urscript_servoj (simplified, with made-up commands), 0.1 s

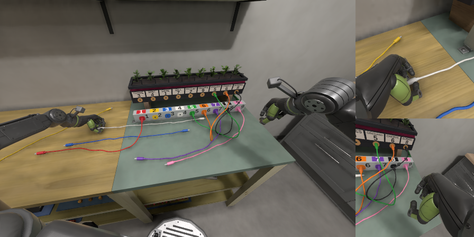R joints 74 57 -56 113 59 -87 72, 521 -247 173, 8 24 -97, 94 -33 0, 9, tips 17 30 106, 18 65 108, 6 43 74, -9 40 66, -21 39 59. L joints 77 85 -98 78 118 -35 5, 474 526 -3, 7 -44 -90, -94 -33 9, 8, tips 18 -30 106, 18 -63 107, 6 -43 72, -10 -41 65, -21 -39 60. Torso joints 390. Base. Camera 103 16 505, 72 15 -68, 20 -98 0
right: servoj([1.2947, 0.9990, -0.9758, 1.9693, 1.0337, -1.5161, 1.2577])
right: rq_move(232)
right: set_thumb([0.017, 0.030, 0.106])
right: set_index([0.018, 0.065, 0.108])
right: set_middle([0.006, 0.043, 0.074])
right: set_ring([-0.009, 0.040, 0.066])
right: set_little([-0.021, 0.039, 0.059])
left: servoj([1.3463, 1.4806, -1.7023, 1.3546, 2.0583, -0.6027, 0.0906])
left: rq_move(233)
left: set_thumb([0.018, -0.030, 0.106])
left: set_index([0.018, -0.063, 0.107])
left: set_middle([0.006, -0.043, 0.072])
left: set_ring([-0.010, -0.041, 0.065])
left: set_little([-0.021, -0.039, 0.060])
set_torso([0.390])
set_base([0.000, 0.000, 0.0000])

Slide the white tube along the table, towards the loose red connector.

right: servoj([1.2957, 0.9969, -0.9761, 1.9683, 1.0334, -1.5177, 1.2579])
right: set_index([0.017, 0.064, 0.108])
right: set_ring([-0.010, 0.040, 0.065])
right: set_little([-0.022, 0.039, 0.059])
left: servoj([1.3385, 1.4778, -1.7078, 1.3508, 2.0700, -0.6004, 0.0815])
left: rq_move(232)
left: set_thumb([0.017, -0.030, 0.106])
left: set_index([0.018, -0.062, 0.108])
left: set_middle([0.006, -0.044, 0.075])
set_base([0.000, 0.000, 0.0001])
